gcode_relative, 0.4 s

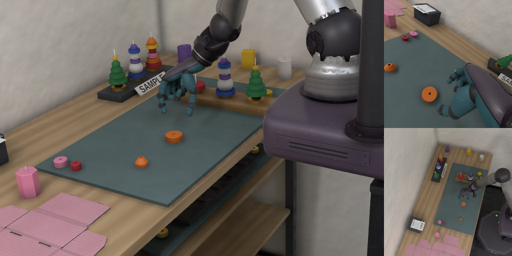R 493 -65 917, -6 27 -96, 98 21 0, 34, tips 15 13 124, 15 80 126, 6 43 75, -10 40 66, -21 39 59. Base. Camera -330 1080 1504, 51 -75 -41, -84 -54 -7

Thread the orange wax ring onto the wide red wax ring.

G91 G1 X-6.2 Y18.2 Z-15.4 A0.1 B0.2 C1.2 S33.7
